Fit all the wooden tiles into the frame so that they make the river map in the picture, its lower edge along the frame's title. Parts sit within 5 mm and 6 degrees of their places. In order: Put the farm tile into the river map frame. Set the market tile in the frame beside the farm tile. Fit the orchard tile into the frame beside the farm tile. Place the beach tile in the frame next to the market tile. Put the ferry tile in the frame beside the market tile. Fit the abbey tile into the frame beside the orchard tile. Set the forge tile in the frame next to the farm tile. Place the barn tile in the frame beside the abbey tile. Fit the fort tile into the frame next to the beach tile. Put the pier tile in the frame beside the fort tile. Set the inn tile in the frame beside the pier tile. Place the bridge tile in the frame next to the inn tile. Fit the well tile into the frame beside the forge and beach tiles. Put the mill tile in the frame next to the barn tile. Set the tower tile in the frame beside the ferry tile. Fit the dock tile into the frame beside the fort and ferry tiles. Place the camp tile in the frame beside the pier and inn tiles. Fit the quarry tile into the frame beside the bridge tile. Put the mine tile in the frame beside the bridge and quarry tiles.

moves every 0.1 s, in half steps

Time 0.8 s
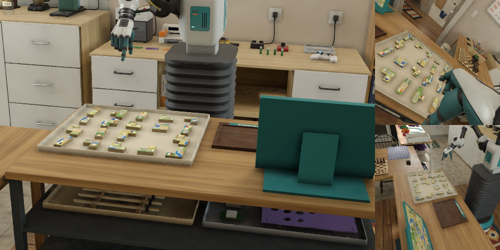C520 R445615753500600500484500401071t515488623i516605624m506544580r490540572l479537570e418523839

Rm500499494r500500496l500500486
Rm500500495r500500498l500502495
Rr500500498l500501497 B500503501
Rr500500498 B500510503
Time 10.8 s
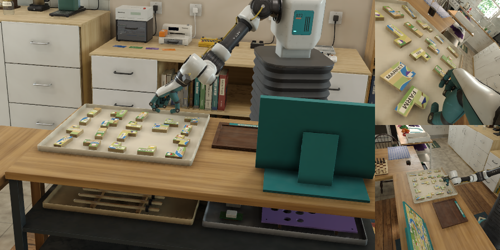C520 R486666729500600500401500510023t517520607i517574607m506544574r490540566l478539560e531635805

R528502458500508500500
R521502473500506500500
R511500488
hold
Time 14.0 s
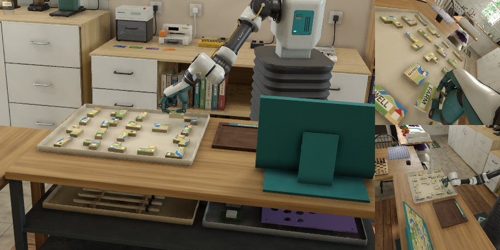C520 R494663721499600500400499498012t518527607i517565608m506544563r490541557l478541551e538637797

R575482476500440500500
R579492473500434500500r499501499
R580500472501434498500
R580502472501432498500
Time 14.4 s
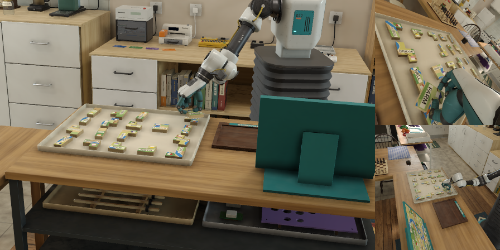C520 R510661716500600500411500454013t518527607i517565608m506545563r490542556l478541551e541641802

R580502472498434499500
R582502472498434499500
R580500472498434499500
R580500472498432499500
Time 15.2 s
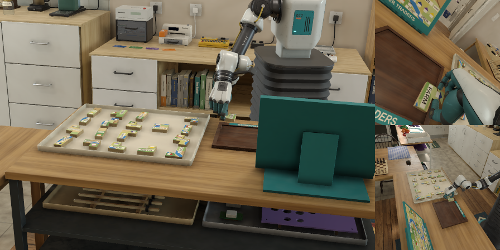C520 R542661704500600500485500401013t518527607i517565608m506545563r490542556l478541551e549646801

R580502472498434499500
R580500472501434498500
R580500472501434498500
R580500472500434500500
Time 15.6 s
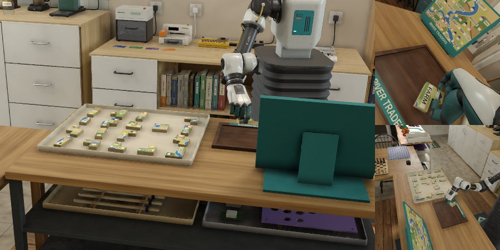C520 R558661698500600501531501405013t518527607i517565608m506545563r490542556l478541551e556645793

R581500474500432500500
R581500474498432499500
R580502472498432499500
R580504472500434500500
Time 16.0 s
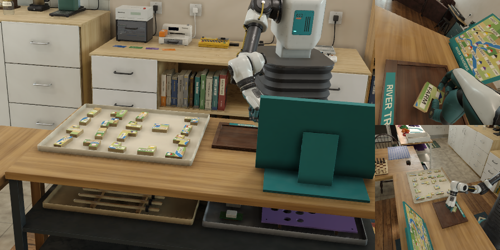C520 R574662692500600500571500430012t518527607i517565608m506545563r490542556l478541551e565640782

R580508472500434500500
R581514474500434500500
R575520476500438500500
R566520478500446500500
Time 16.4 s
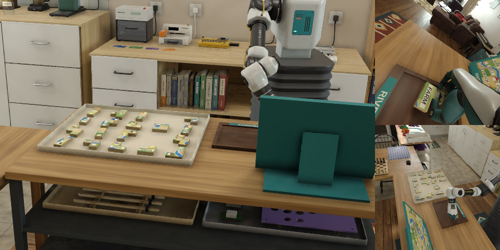C520 R590665686500600501595501468012t518527607i517565608m506545563r490542556l478541551e576629769

R546518485498462499500
R526512493498478499500
R509508500
hold
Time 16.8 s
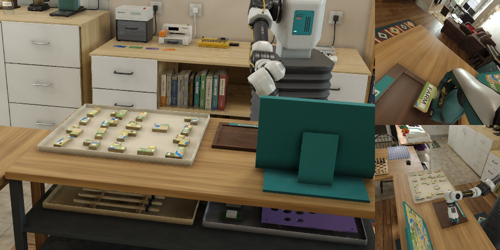C520 R594667684500600501598500482012t518527607i517565608m506545563r490542556l478541551e580621763

hold
hold
R503502504502498501500
R503504504
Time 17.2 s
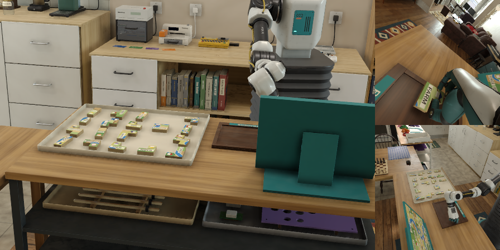C520 R594667684500600501598500482012t518527607i517565608m506545563r490542556l478541551e580621763

R503506504502498501500
R503508504502498501500
R503510504502498501500
R503516504
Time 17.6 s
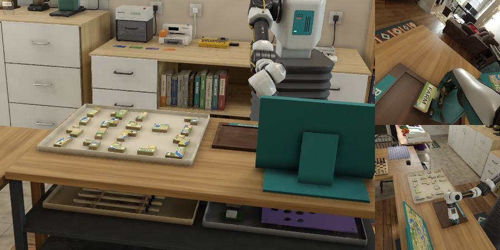C520 R594669685499600503599501483012t518527607i517565608m506545563r490542556l478541551e581620762

R502518501
R502516501
R504510500
R506506501t500507497i502491496
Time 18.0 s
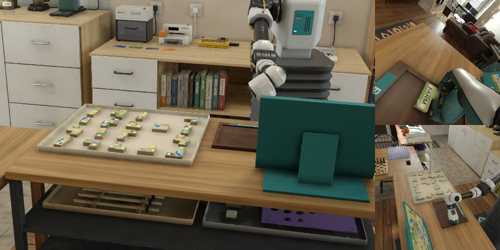C520 R595672685500600503599501483013t518527607i517565608m506545563r490542556l478541551e581620762

R505504503t500502499i501497499
Rt500499500i500501500
R503504504t499496501i499503500
Rt499495500i499505500
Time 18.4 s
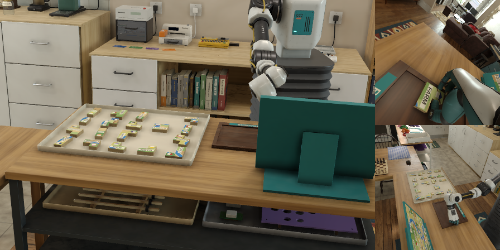C520 R595672685500600503599501483016t517524607i517567608m506545563r490542556l478541551e581620762

hold
Rt500499499
Ri499502500
Ri500502500
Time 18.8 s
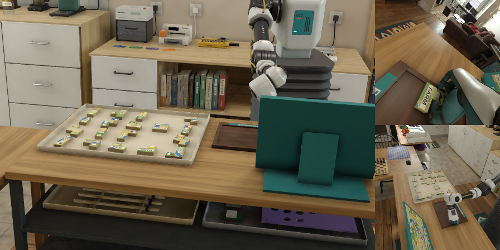C520 R595672685500600503599501483020t517522607i517570608m506545563r490542556l478541551e581620762

hold
hold
R499500502
hold
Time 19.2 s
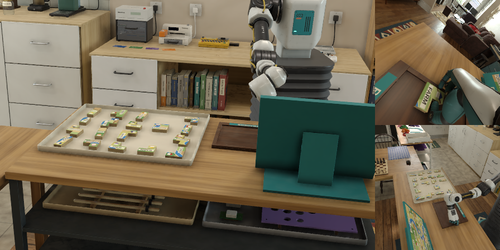C520 R595672685499600503599501483020t517522607i517571608m506545563r490542556l478541551e581620762

hold
hold
R502490501i500499500
R501478503
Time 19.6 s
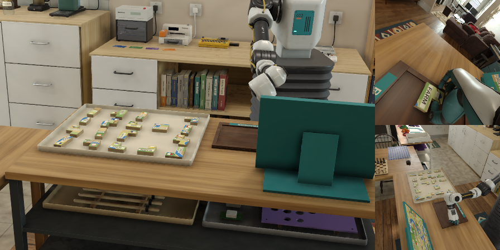C520 R595671685499600503599501483020t517522607i517571608m506545563r490542556l478541551e581620762

R491462504500504500500i499500500m500499504r500500503l500499502
R477456506500510500500t499496500i499506500m500499507r500499504l501498505
R447458511500522500500t498487508i499512507m500498507r501497504l500499504
R419470517500532500500t498488508i499511507m500500506r500499505
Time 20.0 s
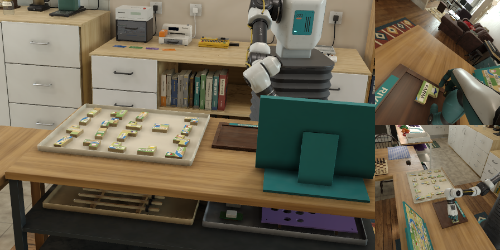C520 R587663686499600502596501473031t516515611i516579612m506543570r490540560l478540555e577624764

R400484520500538500500i499508506m500500504r500499505l500500502
R393494519500542500500t499497502m500501503
R391500520500544500500t499499501
R392502521500542500500t500500501r500500502l501500502
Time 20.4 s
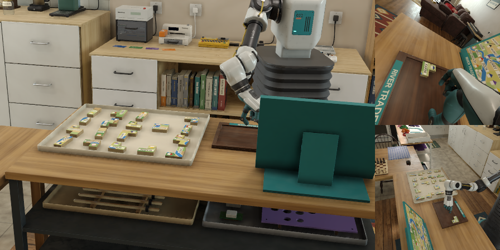C520 R566661690500600502584501446040t514509615i515584616m506544574r490540565l478540557e562631773

R392502521500542500500m500500501
R392500521497542501500
R391500520497542501500l500500501
R392500521499542502500
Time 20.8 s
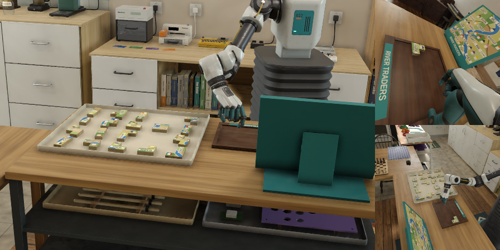C520 R543661694501600501565501424039t515510616i515584616m506544574r490540566l478540559e546632784

R391500520500544500500
R392500521500544500500
R391500520499544502500
R392502521499542502500
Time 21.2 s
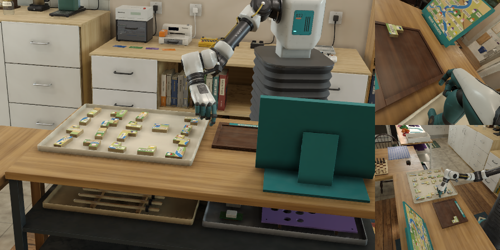C520 R521661698501600501539501408039t515510616i515584616m506544574r490540566l478540559e533629793

R392502521499542502500
R392504521499542502500
R392508521499542502500
R392512521499542502500
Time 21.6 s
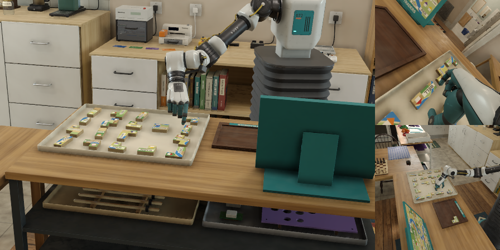C520 R499663702501600501510501400039t515510616i515584616m506544574r490540566l478540559e525625799

R398514519499540502500
R410516517499536502500
R437514513499526502500
R469510507499514502500
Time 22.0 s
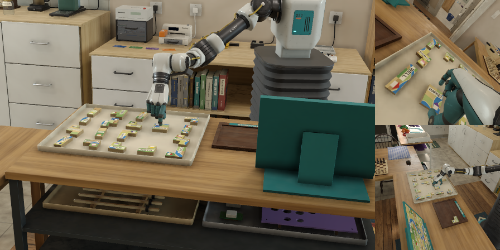C520 R482665705501600500488500401039t515510616i515584616m506544574r490540566l478540559e522622799

R489506503
hold
hold
hold
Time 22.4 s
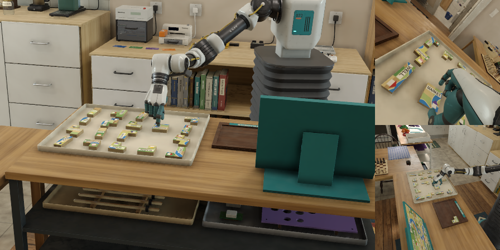C520 R481666705500600500487500401039t515510616i515584616m506544574r490540566l478540559e522622799

hold
R502500501
hold
hold
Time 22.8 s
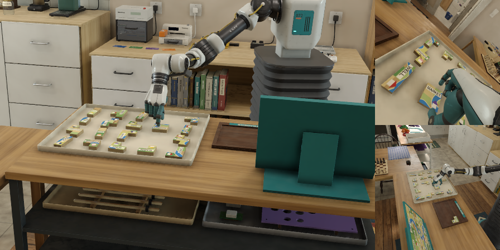C520 R481666705500600500487500401039t515510616i515584616m506544574r490540566l478540559e522622799

R504508500
R505518498500502500500
R504526497
R501526498
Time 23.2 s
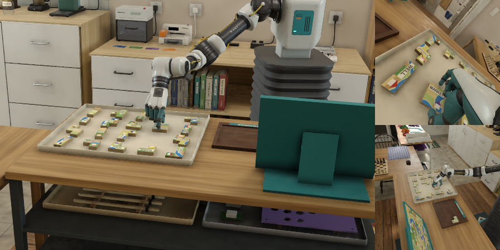C520 R482670705500600500486500401039t515510616i515584616m506544574r490540566l478540559e523623798

R502522501
R502514501
hold
hold
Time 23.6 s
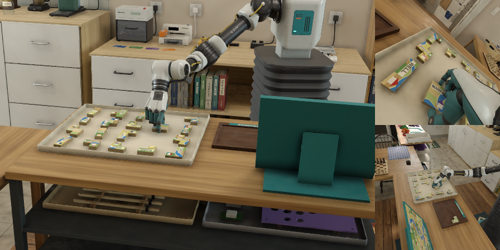C520 R482672704500600500486500401039t515510616i515584616m506544574r490540566l478540559e525624797

hold
Rt501505493i501495493
hold
Rt501504493i501495493
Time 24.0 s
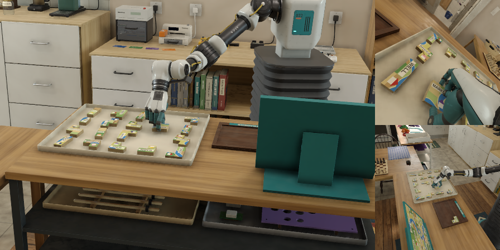C520 R482672704500600500486500401033t516514610i516581610m506544574r490540566l478540559e525624797

Rt500501501i500498501
Rt499504503i500493502m500500498r500501498l501500498
Rt500510502i501489501m500500497r500500497
Rt500512500i501488498m500500497r500500497l501500497
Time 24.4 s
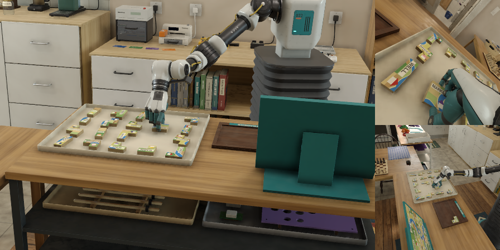C520 R482672704500600500486500401032t515514612i515579612m506544572r490540564l479540557e525624797

Rt501512498i501489497m500500497r500500497
Rm500500497r500500497l500500498
Rm500500497r500500497l500500498
Rm500500497r500500497l500501498
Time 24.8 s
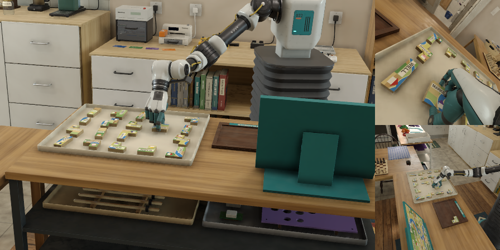C520 R482672705500600500486500401032t515514612i515579612m506544568r490540561l479540555e525624797

hold
R502490501m500500497r500501497l500501498
R504478502
R513464500i502489497m500500497r500501498l500501498
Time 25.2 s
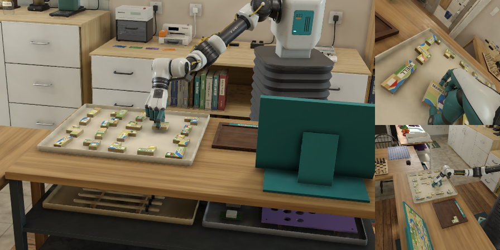C520 R482669704500600500486500401032t515514612i515579612m506544565r490541558l478541552e524623798

R528458499
R559460495
R588470491502500501500m500501499r500501499l500500499
R610484487
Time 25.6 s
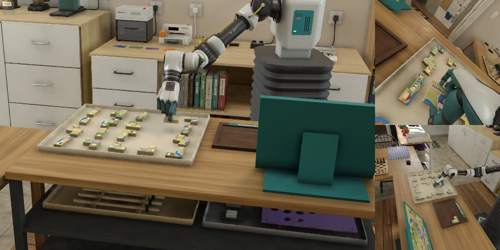C520 R495662703500600500486500401032t515514612i516579612m506544563r490541557l478542551e523625801

R614494485
R617500484r499501499
R616500485
R617500486500502500500
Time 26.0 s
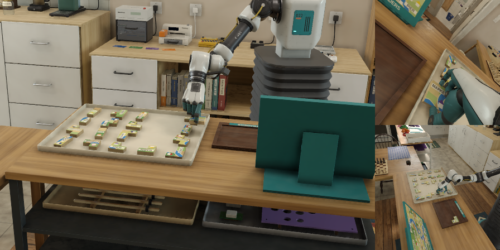C520 R518662700500600501486500401032t515514612i516579612m506545563r490542556l478542551e533634800

R616500485
R617500484
R617502484
R616502485
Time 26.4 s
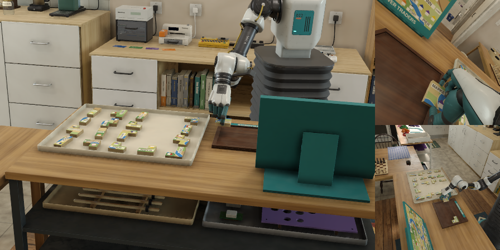C520 R542662696500600500485500401032t515514612i516579612m506545563r490542556l478542551e552643794

R617504486503500499500
R617508486
R616514485500502500500
R610518487
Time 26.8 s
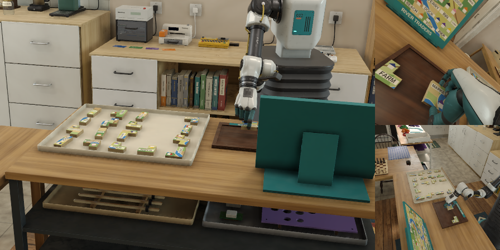C520 R565664693500600501484501401032t515514612i516579612m506545563r490542556l478542551e574647789

R599518488
R567516492
R538514497
hold
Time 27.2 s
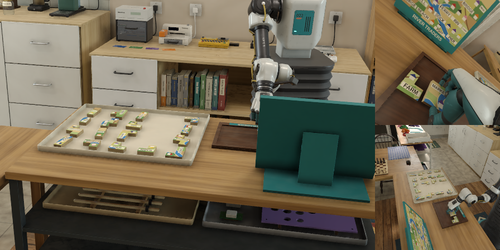C520 R577666691500600501484501401032t515514612i516579612m506545563r490542556l478542551e588647788

R506502501500500500500
hold
hold
hold
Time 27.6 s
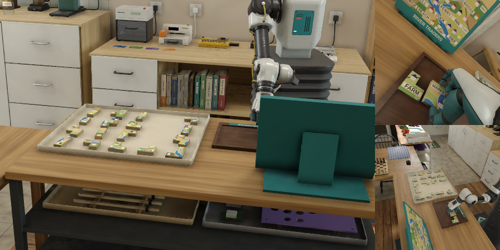C520 R577666691500600501484501401032t515514612i516579612m506545563r490542556l478542551e589647788

R499504502
R499508502500502500500
R499514502
R501518503
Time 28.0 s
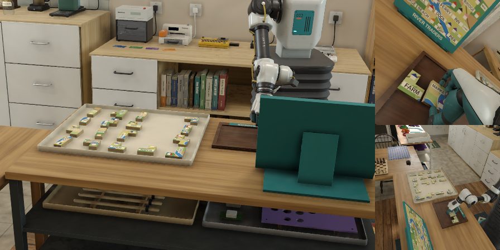C520 R577668691500600501483501401032t515514612i516579612m506545563r490542556l478542551e588647788

R501520503
R501518503
R502512501
R502506501t501509498i501492498
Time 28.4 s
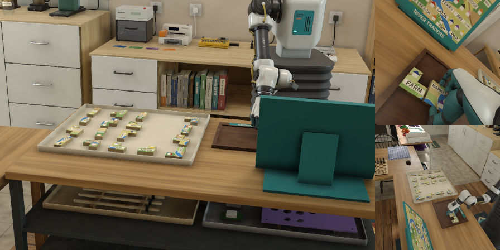C520 R577671691500600502483502401032t515514612i516579612m506545563r490542556l478542551e588648789

R502502501t500503500i500497500
R502502501t500499502i500501502
Rt500498504i500502504
R502502501
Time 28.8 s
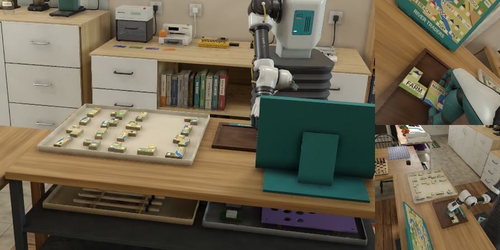C520 R577671691500600501483501401036t515512614i515581615m506545563r490542556l478542551e588648789

Rt499499502
Rt500500501
Rt499500500
R502496501t500499500
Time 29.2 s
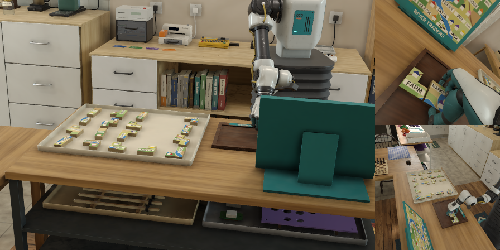C520 R577671691500600502483502401036t515512616i516582616m506545563r490542556l478542551e588648789

R501486503t500499500
R496472503499496502500t501500500
R488462505500492500500t500501500
R468460510500480500500t501509491i501492492m500499511r500498510l501497509
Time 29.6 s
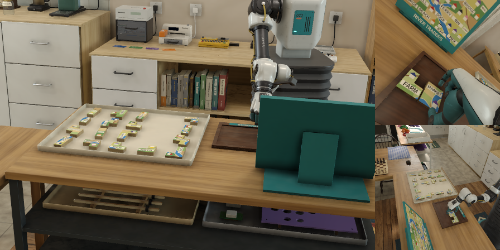C520 R575666691500600501487501401036t515512615i516581615m506545563r490542556l478541551e587647788

R441466519500462500500t500502499i500499500
R419478526500446500500t500498497i500500495
R408490529498440499500t500500496i500500496
R406498530498438499500
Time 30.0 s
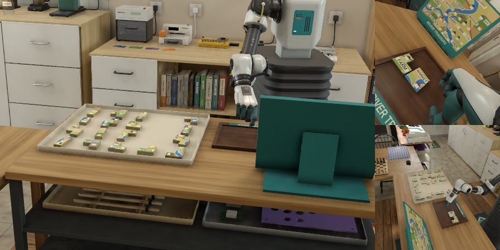C520 R559662696499600501523501403030t516515609i516577608m506544574r490540566l479539560e565646790

R406500530501436498500i500497498
R406500530501436498500t500503499i500497500
R406500530499436497500t500503499i500498500
R403500531499436497500t501507498i501495498m500500498r500500498l500501498
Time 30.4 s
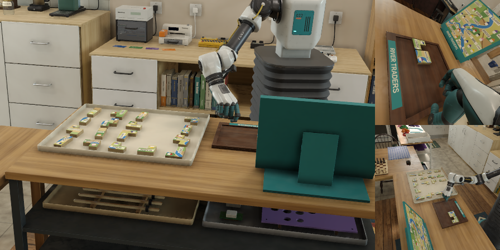C520 R540662702499600500563501423024t516519607i516574608m506544574r490540566l479539560e539636795

R404498529499438497500t500501499i500498499m500500501r501500500l500501500
R407500528499440497500t501504499i501495499m500500498r500500499l501501499
R413500525500444500500t500498501i499502501m500500501r500500501l501500501
R433500521500454500500
